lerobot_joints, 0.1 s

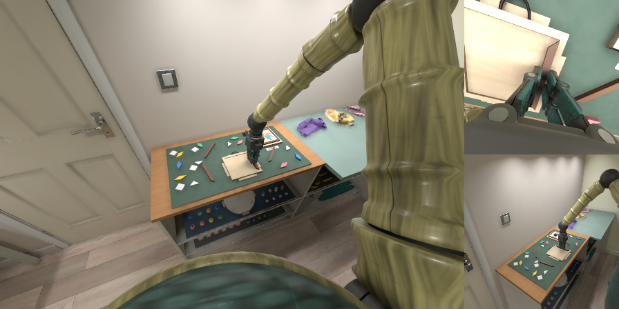R joints 134 13 12 107 -34 -33 16, 720 -210 48, 0 0 -100, 22 -98 0, 13. Torso joints 589. Base. Camera 133 -12 643, 73 -10 -68, -14 -99 0
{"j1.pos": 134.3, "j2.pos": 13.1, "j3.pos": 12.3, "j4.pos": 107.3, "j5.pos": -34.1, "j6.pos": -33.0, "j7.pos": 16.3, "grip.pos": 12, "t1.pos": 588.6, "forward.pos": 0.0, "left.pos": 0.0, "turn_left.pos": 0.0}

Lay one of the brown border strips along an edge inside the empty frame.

{"j1.pos": 134.2, "j2.pos": 13.1, "j3.pos": 12.2, "j4.pos": 107.2, "j5.pos": -34.1, "j6.pos": -33.1, "j7.pos": 16.2, "grip.pos": 25, "t1.pos": 588.6, "forward.pos": 0.0, "left.pos": 0.0, "turn_left.pos": 0.0}
